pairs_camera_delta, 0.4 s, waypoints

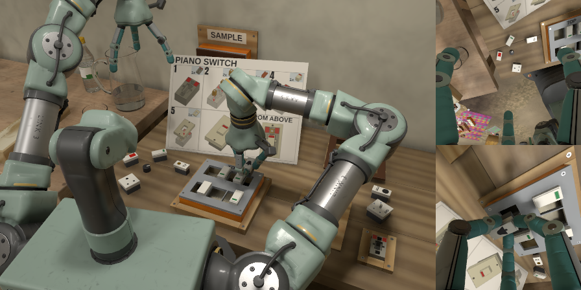R 77 54 933, 11 73 68, -99 16 0, 21, tips 0 -19 145, 15 8 145, -17 10 145. L -201 -230 943, 4 80 59, 97 10 -21, 142, tips 0 82 147, 71 -41 147, -71 -41 147. Base. Camera 707, -4 -80 -59

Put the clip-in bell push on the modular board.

R: position x=-4 y=+10 z=+6 rotation rx=+0.1 ry=+0.7 rz=+1.1 grip=-15 thumb thumb_x=+0 thumb_y=+10 thumb_z=-5 index index_x=-11 index_y=-7 index_z=-6 middle middle_x=+13 middle_y=-9 middle_z=-7 | L: position x=+0 y=+0 z=+0 rotation rx=+0.0 ry=+0.0 rz=-0.1 | base forward=+0 left=+0 turn_left=+0.0
